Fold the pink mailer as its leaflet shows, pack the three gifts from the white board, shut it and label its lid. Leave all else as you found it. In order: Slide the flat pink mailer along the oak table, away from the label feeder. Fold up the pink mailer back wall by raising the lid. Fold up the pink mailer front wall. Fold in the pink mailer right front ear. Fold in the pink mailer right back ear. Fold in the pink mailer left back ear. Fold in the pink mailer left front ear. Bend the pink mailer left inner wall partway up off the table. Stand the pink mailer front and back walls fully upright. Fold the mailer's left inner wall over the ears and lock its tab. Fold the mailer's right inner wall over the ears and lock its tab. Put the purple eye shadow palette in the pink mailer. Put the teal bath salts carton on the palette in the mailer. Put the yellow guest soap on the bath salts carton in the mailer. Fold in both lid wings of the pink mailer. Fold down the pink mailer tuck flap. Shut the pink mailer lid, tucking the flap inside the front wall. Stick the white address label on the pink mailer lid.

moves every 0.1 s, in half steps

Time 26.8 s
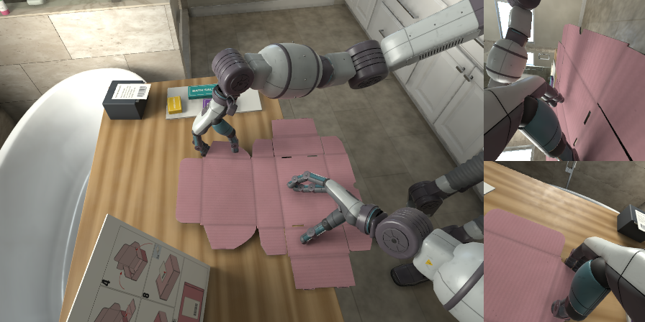C554 R481674383530594487405531508061t522517653i530599655m506598655e590642437 L534677334423564501507510401119t522514652i530372654m506370655e650619224

L500530502490498497500
L500532502488496497500
Lt519498500
Li503498500
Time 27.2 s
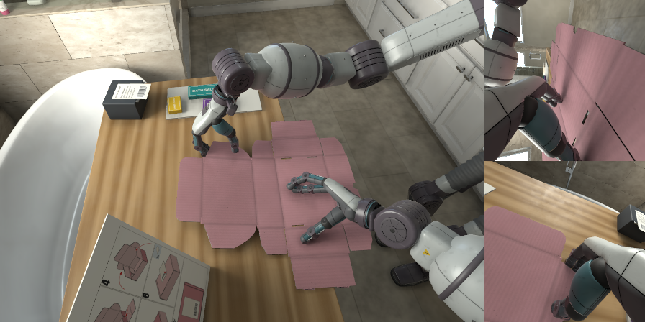C554 R481674383530594487405531508061t522517653i530598654m506598655e590642437 L534679334423563496507502400119t523514652i527371654m506370655e648620226

Lt517498501
hold
Ri500499501 Li505499500
Lt516498501
Li506499500
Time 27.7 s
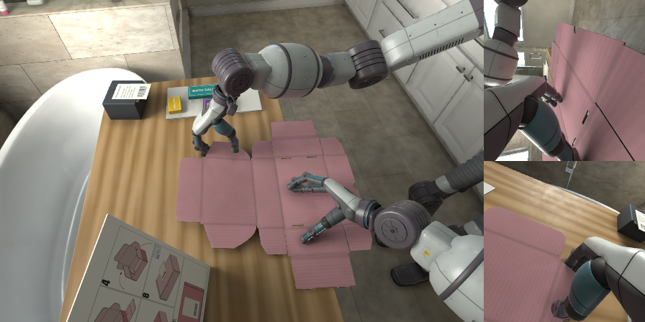C554 R481674383530594487405531508061t522517653i530599655m506598655e590642437 L534679334423564496507502400119t523514652i527370653m506370655e648620226

R496502498 Li507499500
Ri500497500
Lt515498500i508499500
Li508500500
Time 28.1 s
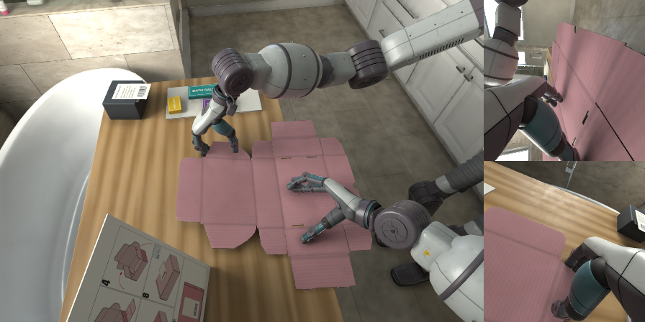C554 R481674383530594487405531508061t522517653i530599655m506598655e589642437 L534679334423564496508503400119t523514652i528370653m506370655e648621226

Lt515498501
Li508500500
R506496504500502502500 Lt516497501
R521482511500506504500i500497499 Lt514497501i508501501
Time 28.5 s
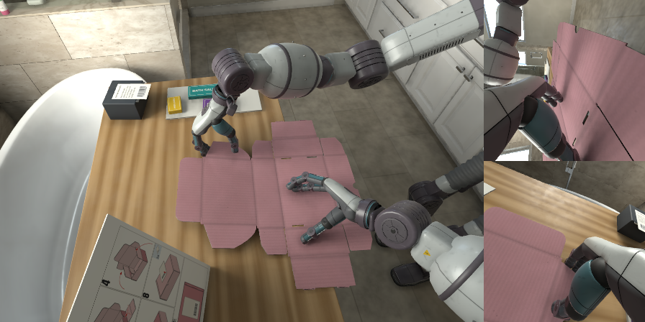C554 R481674383530595487405531509061t522517653i530599655m506598655e590642437 L534678334423564496508504400119t523515652i529370653m506370655e649621226

R535454512500508508500
R544424508501504512500 Lt514497501
R550406505503500516500 Lt514497501i508503501
R558404503503500516500 Li507504501
